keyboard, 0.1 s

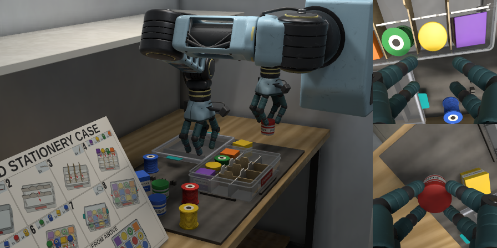R 248 460 1519, 0 100 0, -89 0 -46, 24, tips 19 -20 131, 19 20 131, -19 19 131, -19 -20 131. L 33 478 1326, 1 100 0, -60 1 -80, 41, tips 19 29 131, 19 -28 131, -19 -28 131, -19 28 131. Base. Camera 580, 0 30 95, 100 1 0

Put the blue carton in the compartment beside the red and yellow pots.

R> a10 r3 s19 q3 x15 L> a22 f1 s10 e3 z6 thumb 0 1 0 index 0 -2 0 middle 0 -1 0 ring 0 1 0
